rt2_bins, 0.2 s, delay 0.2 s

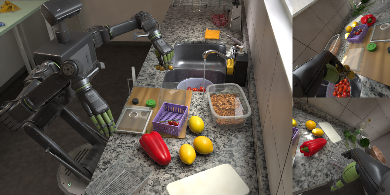R 464 -416 186, 0 0 -100, 91 -42 0, 96, tips 15 -12 123, 21 106 124, 4 106 125, -13 107 122, -28 104 102. L 500 125 126, 14 -8 -99, -82 55 -16, 5, tips 15 -31 124, 16 -58 126, 7 -45 65, -10 -42 58, -22 -41 53. Base. Camera 969 -1084 859, -36 74 -58, 92 38 -8

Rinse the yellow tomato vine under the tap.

0 128 128 128 128 128 128 0 128 128 128 128 128 128 128 128 128 128 128 128 128 128 128 147 159 125 118 107 150 255 128 128 128 128 128 128 128 128 128 128 128 128 128 128 128 128 128 128
